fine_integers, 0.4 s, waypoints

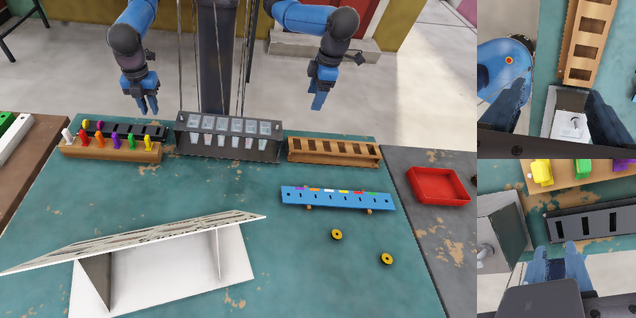R 410 -165 126, 0 10 -99, -1 -99 -10, 23. L 372 343 195, 0 0 -100, 100 -3 0, 72. Base. Camera 1032 87 692, -62 4 -78, -3 100 8
41047,-16482,12586,-30415,107,-27,2312,37231,34286,19479,-22546,-21852,-54,7234,0,0,0

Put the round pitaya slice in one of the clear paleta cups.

40277,-31936,8233,-30693,-30,-33,2312,37251,34284,19472,-22541,-21847,-58,7234,11,-6,-1
